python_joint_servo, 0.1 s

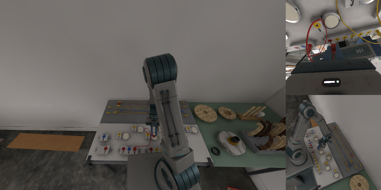R joints -21 31 -17 133 16 55 2, 289 46 126, -60 4 -80, -18 -98 9, 16. Torso joints 569. Base. Camera 6 144 785, 72 -5 -69, -7 -100 0
arm.servo_j([-0.361, 0.548, -0.291, 2.315, 0.272, 0.962, 0.036])
arm.gripper.move(0.016)
torso.move(0.569)
base.move(0.000, 0.000, 0.000)

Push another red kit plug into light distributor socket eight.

arm.servo_j([-0.333, 0.620, -0.228, 2.309, 0.309, 0.951, -0.052])
arm.gripper.move(0.000)
